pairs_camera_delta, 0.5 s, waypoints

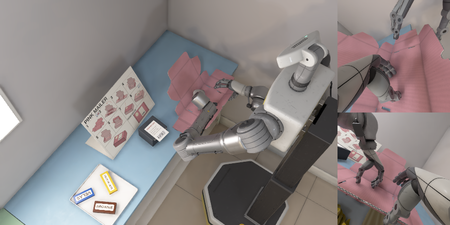R 315 -114 2036, -53 25 81, -68 -69 -23, 99, tips 9 -8 133, 24 106 135, 7 107 135, -12 107 131. L 183 -51 2063, -1 52 85, -4 85 -52, 50, tips 13 -18 134, 25 -85 135, 6 -84 135, -11 -84 131. Base. Camera 2527, 1 -53 -85

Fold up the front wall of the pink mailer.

R: position x=-30 y=-17 z=+10 rotation rx=-11.9 ry=+12.2 rz=-8.7 grip=-19 thumb thumb_x=+1 thumb_y=+12 thumb_z=+3 | L: position x=+0 y=+7 z=+8 rotation rx=-0.1 ry=+0.1 rz=-0.2 grip=+1 thumb thumb_x=+0 thumb_y=-1 thumb_z=+0 index index_x=+0 index_y=+0 index_z=+0 middle middle_x=+0 middle_y=-1 middle_z=+1 ring ring_x=+0 ring_y=-1 ring_z=+0 | base forward=+0 left=+0 turn_left=+0.0
